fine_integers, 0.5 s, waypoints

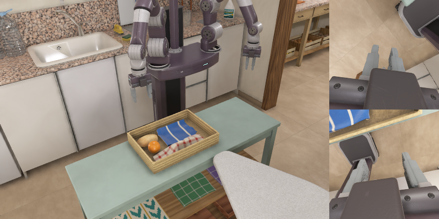R 277 -417 196, -1 1 -100, -11 -99 -1, 66. L 303 274 163, -1 0 -100, -77 -64 1, 22. Base. Camera 1290 -893 844, -72 43 -55, 53 84 -5
27724,-41652,19619,-31259,1747,102,6622,30320,27432,16301,28362,-13376,-179,2236,0,0,0

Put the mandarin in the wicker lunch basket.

done
